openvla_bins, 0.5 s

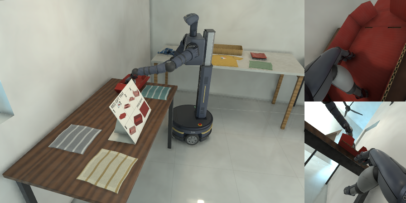R -80 -247 2401, -26 86 -44, -18 -49 -85, 81, tips 15 0 125, 21 96 127, 4 95 126, -12 95 121, -27 96 107. L -197 -140 2063, -1 86 51, 59 42 -69, 96, tips 16 10 123, 21 -105 125, 4 -106 125, -13 -107 121, -28 -104 102. Base. Camera 1703, -1 -87 -50

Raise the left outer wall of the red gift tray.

115 138 91 91 122 138 185 128 134 128 128 124 129 128 123 128 128 125 128 128 126 129 128 128 128 128 128 128 255 128 128 128 128 128 128 128 128 128 128 128 128 128 128 128 128 128 128
